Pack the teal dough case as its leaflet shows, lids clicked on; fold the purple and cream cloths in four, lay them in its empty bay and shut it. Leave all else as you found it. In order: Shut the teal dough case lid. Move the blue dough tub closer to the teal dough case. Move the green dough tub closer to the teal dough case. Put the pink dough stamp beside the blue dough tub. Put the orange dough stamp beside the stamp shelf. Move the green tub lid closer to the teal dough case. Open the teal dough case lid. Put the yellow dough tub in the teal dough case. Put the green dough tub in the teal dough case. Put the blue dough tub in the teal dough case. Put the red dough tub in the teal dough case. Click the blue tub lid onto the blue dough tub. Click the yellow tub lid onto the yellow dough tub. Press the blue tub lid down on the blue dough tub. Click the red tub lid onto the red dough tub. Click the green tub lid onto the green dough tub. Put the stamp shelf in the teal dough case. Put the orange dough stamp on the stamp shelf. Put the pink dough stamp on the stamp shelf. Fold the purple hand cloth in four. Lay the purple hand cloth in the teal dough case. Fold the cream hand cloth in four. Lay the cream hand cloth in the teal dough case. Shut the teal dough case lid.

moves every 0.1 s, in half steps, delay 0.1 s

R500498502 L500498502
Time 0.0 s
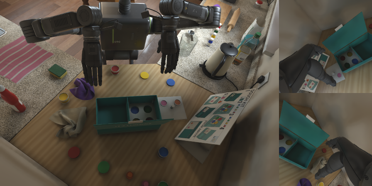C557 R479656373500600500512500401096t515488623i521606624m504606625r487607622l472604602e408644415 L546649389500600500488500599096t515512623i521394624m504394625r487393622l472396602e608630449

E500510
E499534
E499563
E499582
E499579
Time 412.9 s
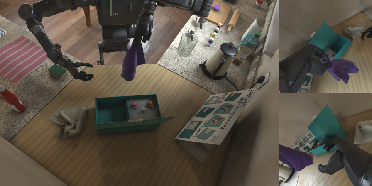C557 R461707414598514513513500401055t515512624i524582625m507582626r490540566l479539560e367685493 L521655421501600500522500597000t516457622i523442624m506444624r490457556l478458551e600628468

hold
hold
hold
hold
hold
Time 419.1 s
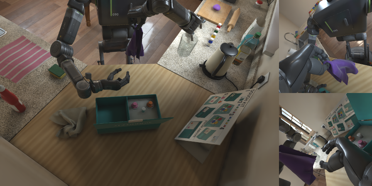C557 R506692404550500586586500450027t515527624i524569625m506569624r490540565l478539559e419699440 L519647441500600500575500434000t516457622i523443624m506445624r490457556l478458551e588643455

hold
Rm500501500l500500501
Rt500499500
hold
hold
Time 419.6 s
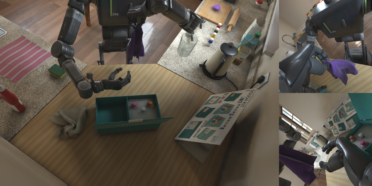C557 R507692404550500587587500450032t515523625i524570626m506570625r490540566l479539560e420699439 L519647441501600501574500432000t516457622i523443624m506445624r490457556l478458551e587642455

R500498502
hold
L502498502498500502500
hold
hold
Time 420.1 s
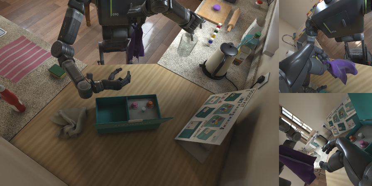C557 R507692404550500587587500450032t515523624i524570626m506570625r490540566l479539560e420699439 L519647441501600501574500432000t516457622i523443624m506445624r490457556l478458551e587642455

hold
hold
hold
hold
hold
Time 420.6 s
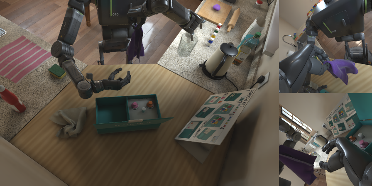C557 R507692404550500587587500450032t515523624i524570626m506570625r490540566l479539560e420699439 L519647441500600500574500432000t516457622i523443624m506445624r490457556l478458551e587642455

hold
hold
hold
hold
L500498504
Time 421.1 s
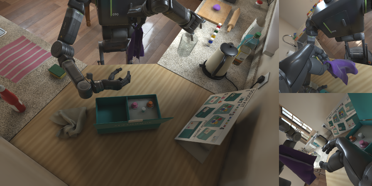C557 R507692404550500587587500450032t515523624i524570626m506570625r490540566l479539560e420699439 L519647441500600500574500432000t516457622i523443624m506445624r490457556l478458551e587642455

hold
hold
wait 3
R501498510500504498500
R499498522502508498500
R496500536506512497500e456518531
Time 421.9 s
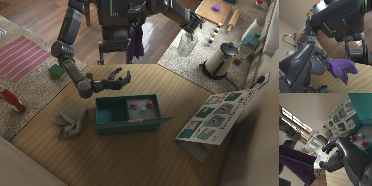C557 R507692405551500586586500449032t515523624i524570626m506570625r490540566l479539560e419699439 L519647441500600500574500432000t516457622i523443624m506445624r490457556l478458551e587642455

R494498546507516495500
R494498552509518493500
R495498554509518493500
R498498550509516495500
R504498547506514497500
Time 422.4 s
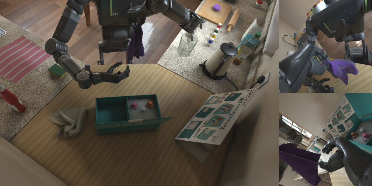C557 R506692415561492579579500439032t515523624i524570626m506570625r490540566l479539560e408704449 L518647441500600500574500432000t516457622i523443624m506445624r490457556l478458551e587642455

R512496538
R520496533
R523494529
R525496529
R523494529
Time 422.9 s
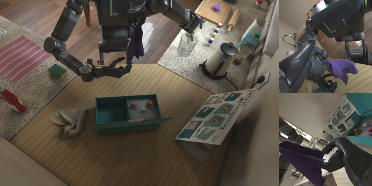C557 R509691423565490575576501435032t515523624i524570626m506570625r490540566l479539560e403707455 L519647441500600500574500432000t516457622i523443624m506445624r490457556l478458551e587642455

R523494527
R519494523
R514496518
R509496511 L502498502
R503498506
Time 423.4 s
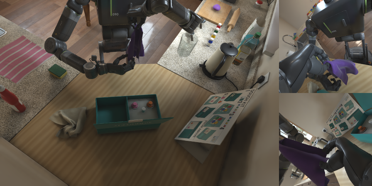C557 R513690427565490575576500435032t515523624i524570626m506570625r490540566l479539560e404708456 L519647441500600500574500432000t516457622i523443624m506445624r490457556l478458551e587642455

hold
hold
hold
hold
hold
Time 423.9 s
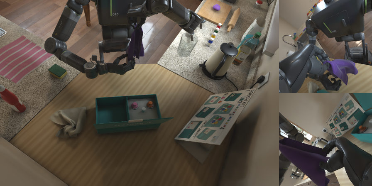C557 R514690428565490575576500435032t515523624i524570626m506570625r490540566l479539560e404708456 L519647441500600500574500432000t516457622i523443624m506445624r490457556l478458551e587642455

hold
Rt500503500i500496500m500497500
Rt500505500i500494500m500495500
Rt500505500i500494500m500495500
Rt500504500i500494500m500495500
Rt500504500i500494500m500495500
Rt500504500i500493500m500495500
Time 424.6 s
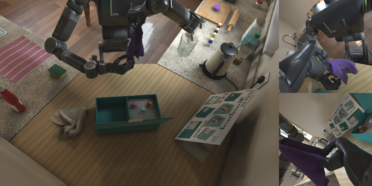C557 R514690428565490575576500435021t515528624i524564626m506565625r490540566l479539560e404708456 L519647441500600500574500432000t516457622i523443624m506445624r490457556l478458551e587642455

Rt500504500i500493500m500495500
Rt500504500i500493499m500495500
Rt500504500i500493499m500495500
Rt500505500m500495500
Rt500505500m500495500
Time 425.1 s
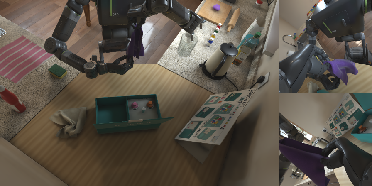C557 R514690428565490575576500435005t515534624i524553625m506557625r490540566l479539560e404708456 L519647441500600500574500432000t516457622i523443624m506445624r490457556l478458551e587642455

Rt500505500i500496499m500495500
Rt499505500m500495500
Rt500506500m500495500
Rt500508499m500495499
Rt500509497i498497499m500496497
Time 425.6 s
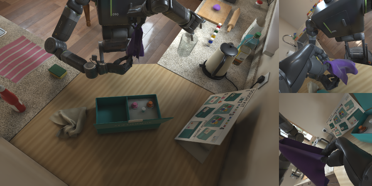C557 R514690428565490575576500435000t515538626i525550625m506551627r490540566l479539560e404708456 L519647441500600500574500432000t516457622i523443624m506445624r490457556l478458551e587642455

Rt502520492i497492497m499490494r500500497l500500498
Rt503530486i495487494m498485491
Rt504532485i495485494m497484491r500500497l501500497
Rr500500497l501501497
Rr500500497
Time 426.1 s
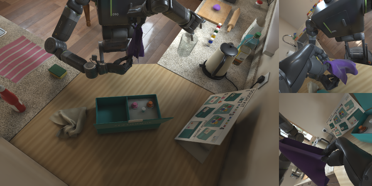C557 R514690428565490575576500435000t514540625i523550626m507549626r490540563l479539557e404708456 L519647441500600500574500432000t516457622i523443624m506445624r490457556l478458551e587642455

Ri497485493r500500497l500500498
Rr500500497l500500498
Ri498484493l500500498
Rr500501497l500501498
Rl500501498
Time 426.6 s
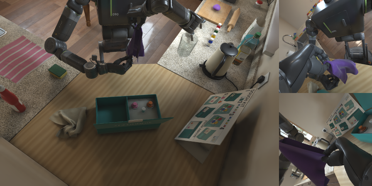C557 R514690428565490575576501435000t514540625i520552626m507549626r491540559l479540553e404708456 L519647441500600500574500432000t516457622i523443624m506445624r490457556l478458551e587642455

hold
Rr499501499l500501499
Rl500501499
Rr499501499
Rr500502499
